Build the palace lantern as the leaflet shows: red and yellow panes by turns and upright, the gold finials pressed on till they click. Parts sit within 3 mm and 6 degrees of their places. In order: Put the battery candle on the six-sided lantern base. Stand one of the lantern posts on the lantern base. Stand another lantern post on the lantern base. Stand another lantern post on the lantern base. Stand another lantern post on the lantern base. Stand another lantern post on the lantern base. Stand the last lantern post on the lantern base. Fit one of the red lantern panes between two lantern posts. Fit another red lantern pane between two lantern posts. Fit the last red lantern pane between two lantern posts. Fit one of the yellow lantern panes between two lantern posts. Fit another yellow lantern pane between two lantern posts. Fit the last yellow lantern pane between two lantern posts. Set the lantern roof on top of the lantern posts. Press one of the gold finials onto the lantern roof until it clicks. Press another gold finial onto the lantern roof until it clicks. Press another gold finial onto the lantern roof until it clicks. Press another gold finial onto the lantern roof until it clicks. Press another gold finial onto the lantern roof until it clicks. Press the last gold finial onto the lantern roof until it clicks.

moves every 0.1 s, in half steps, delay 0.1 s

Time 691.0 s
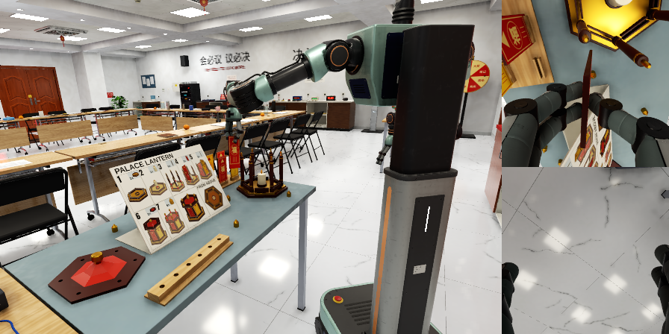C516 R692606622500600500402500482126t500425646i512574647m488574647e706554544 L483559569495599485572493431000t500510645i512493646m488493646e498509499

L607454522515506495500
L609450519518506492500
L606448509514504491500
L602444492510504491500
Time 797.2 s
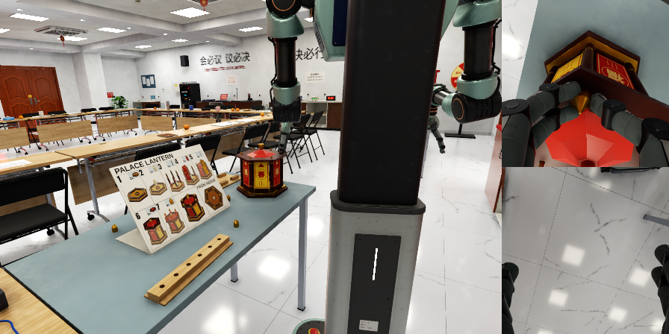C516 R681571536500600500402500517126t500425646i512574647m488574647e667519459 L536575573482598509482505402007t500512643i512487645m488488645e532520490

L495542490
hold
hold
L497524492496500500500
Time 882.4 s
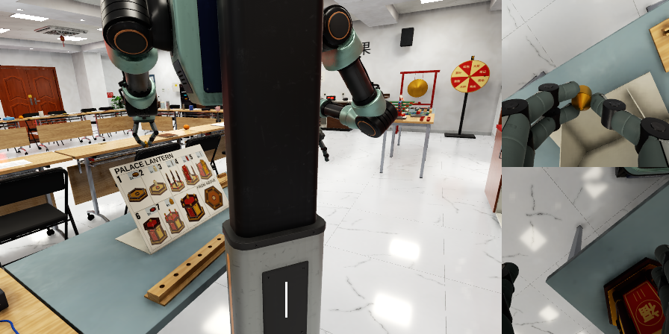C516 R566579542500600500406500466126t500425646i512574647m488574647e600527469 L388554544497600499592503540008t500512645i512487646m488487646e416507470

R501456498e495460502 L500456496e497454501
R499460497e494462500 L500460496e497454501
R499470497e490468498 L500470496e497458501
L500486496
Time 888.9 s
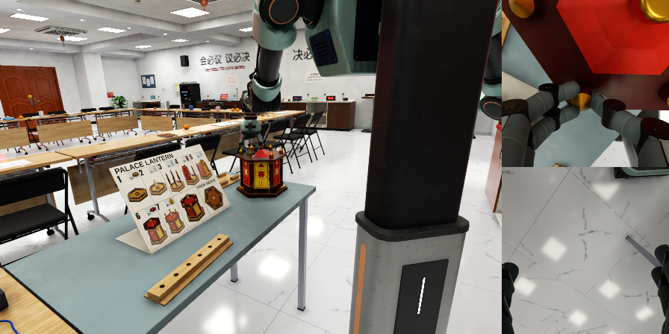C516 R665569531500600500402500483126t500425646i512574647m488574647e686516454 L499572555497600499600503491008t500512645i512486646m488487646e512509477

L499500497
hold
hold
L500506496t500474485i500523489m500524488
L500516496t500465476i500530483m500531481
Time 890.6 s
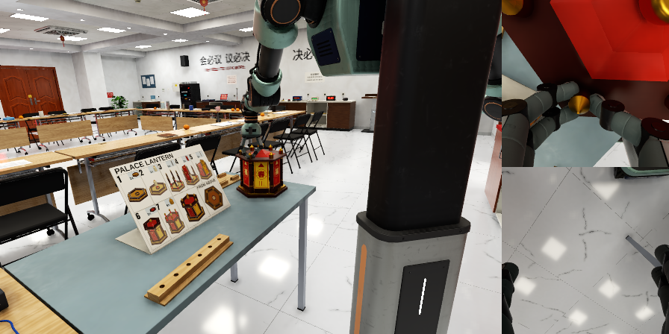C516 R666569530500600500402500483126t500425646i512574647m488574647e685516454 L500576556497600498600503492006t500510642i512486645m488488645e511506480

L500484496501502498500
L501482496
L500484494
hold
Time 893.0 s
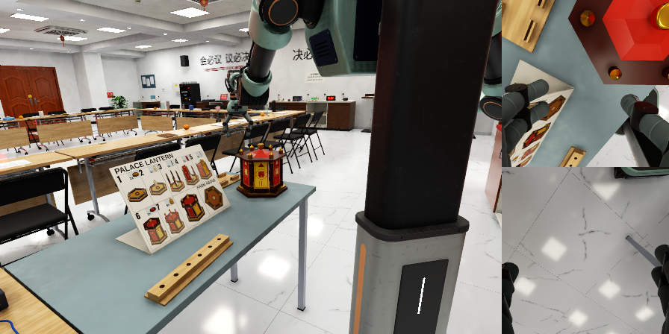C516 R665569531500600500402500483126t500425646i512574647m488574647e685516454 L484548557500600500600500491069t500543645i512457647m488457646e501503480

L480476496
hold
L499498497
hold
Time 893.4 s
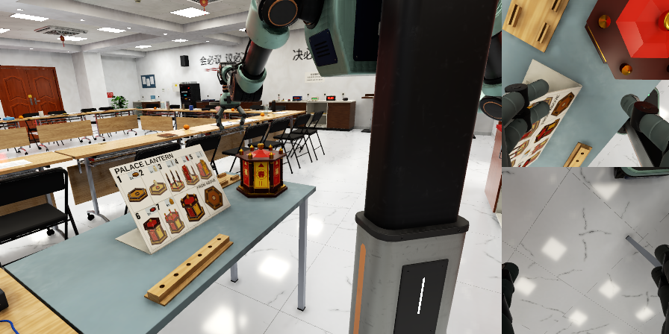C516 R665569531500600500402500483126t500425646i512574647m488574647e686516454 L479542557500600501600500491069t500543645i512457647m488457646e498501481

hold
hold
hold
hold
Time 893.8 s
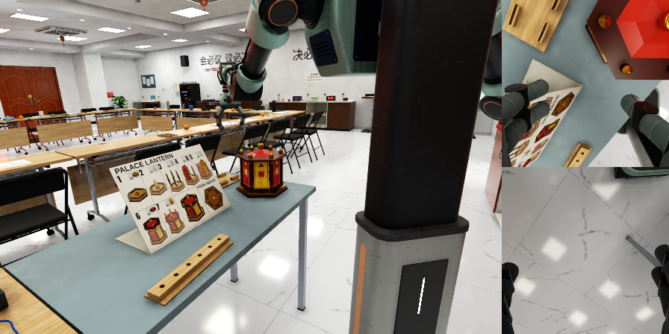C516 R665569531500600500402500483126t500425646i512574647m488574647e686516454 L479543557500600501600500491069t500543645i512457647m488457646e498501481

hold
hold
hold
hold
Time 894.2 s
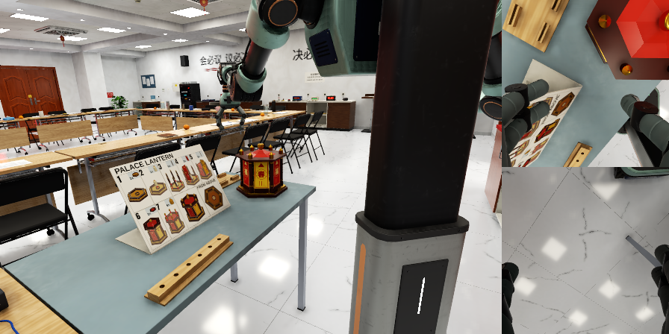C516 R665569531500600500402500483126t500425646i512574647m488574647e686516454 L479543557500600501600500491069t500543645i512457647m488457646e498501481

done
